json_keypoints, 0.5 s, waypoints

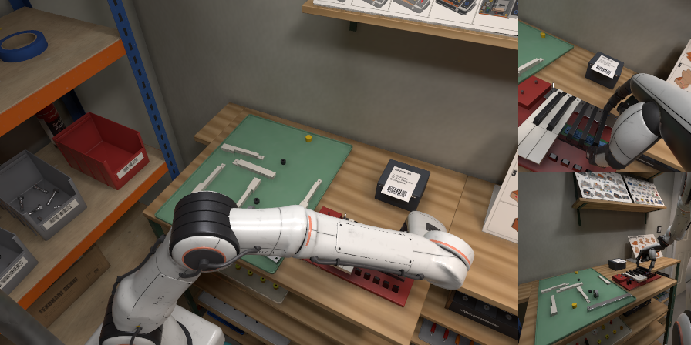R 510 -430 947, 6 27 -96, 100 -6 5, 55, tips 22 15 176, 21 117 178, 9 64 89, -14 60 80, -31 59 73. Base. Camera -86 -450 1801, 58 38 -71, 47 -88 -9
{"arm": {"points": [503.2, -462.3, 1062.1, 473.2, -428.0, 945.0, 547.6, -432.6, 948.4], "thumb": [21.7, 14.9, 176.5], "index": [21.1, 117.4, 178.0], "middle": [8.9, 64.4, 89.0], "ring": [-14.4, 59.9, 79.8], "little": [-31.2, 59.4, 72.5]}, "base": [0.0, 0.0, 0.000]}

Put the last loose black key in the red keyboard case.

{"arm": {"points": [502.7, -463.2, 1052.2, 480.4, -429.4, 935.4, 539.6, -433.1, 938.2], "thumb": [21.9, 24.4, 175.9], "index": [22.0, 107.7, 177.2], "middle": [8.9, 64.4, 88.9], "ring": [-14.7, 60.3, 79.3], "little": [-30.5, 58.9, 72.8]}, "base": [-0.1, -0.1, 0.000]}
